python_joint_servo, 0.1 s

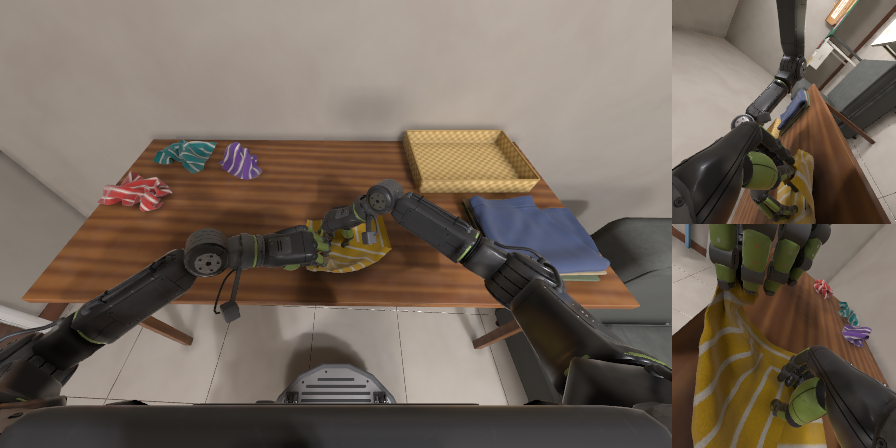R joints 49 22 -61 84 70 -62 -31, 479 0 776, -1 1 -100, 21 98 1, 26, tips 15 26 125, 21 67 126, 4 68 126, -12 68 122, -28 70 109. L joints 22 48 -43 128 74 -40 -39, 361 38 880, 30 -42 -85, -6 89 -46, 0, tips 14 -42 124, 23 -53 126, 4 -52 124, -12 -47 121, -28 -49 109. Torso joints 390. Base. Head 0 52. Camera 97 1 1352, 62 0 -79, 0 -100 0
right.servo_j([0.852, 0.388, -1.061, 1.472, 1.223, -1.089, -0.542])
right.gripper.move(0.026)
right.move_thumb(0.015, 0.026, 0.125)
right.move_index(0.021, 0.067, 0.126)
right.move_middle(0.004, 0.068, 0.126)
right.move_ring(-0.012, 0.068, 0.122)
right.move_little(-0.028, 0.070, 0.109)
left.servo_j([0.387, 0.842, -0.743, 2.231, 1.289, -0.700, -0.682])
left.gripper.move(0.000)
left.move_thumb(0.014, -0.042, 0.124)
left.move_index(0.023, -0.053, 0.126)
left.move_middle(0.004, -0.052, 0.124)
left.move_ring(-0.012, -0.047, 0.121)
left.move_little(-0.028, -0.049, 0.109)
torso.move(0.390)
base.move(0.000, 0.000, 0.000)
head.move(0.000, 0.906)

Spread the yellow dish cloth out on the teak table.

right.servo_j([0.849, 0.387, -1.061, 1.472, 1.221, -1.086, -0.542])
right.move_middle(0.004, 0.068, 0.125)
left.servo_j([0.387, 0.843, -0.742, 2.233, 1.287, -0.700, -0.681])
left.move_thumb(0.017, -0.060, 0.118)
left.move_index(0.020, -0.041, 0.121)
left.move_middle(0.004, -0.050, 0.123)
head.move(0.002, 0.905)
